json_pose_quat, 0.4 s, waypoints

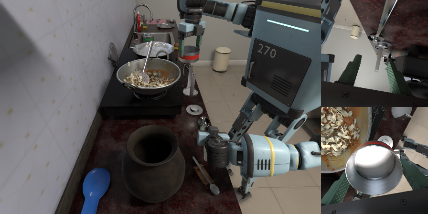R 400 -194 1155, 1 1 -100, -97 -25 -1, 93. L 424 61 899, -45 -78 -43, 87 -50 1, 50. Base. Camera 814 475 1453, -29 -73 -62, -92 38 -1
{"right": {"position": [0.400, -0.194, 1.155], "rotation": [0.004, -0.790, 0.613, 0.000], "gripper": 0.093}, "left": {"position": [0.424, 0.061, 0.899], "rotation": [0.269, 0.734, 0.421, -0.459], "gripper": 0.050}, "base": [0.000, 0.000, 0.000]}

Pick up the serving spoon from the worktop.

{"right": {"rotation": [0.005, -0.788, 0.616, 0.001], "gripper": 0.087}, "left": {"position": [0.425, 0.058, 0.862], "rotation": [0.268, 0.735, 0.421, -0.459]}, "base": [0.001, 0.000, 0.000]}
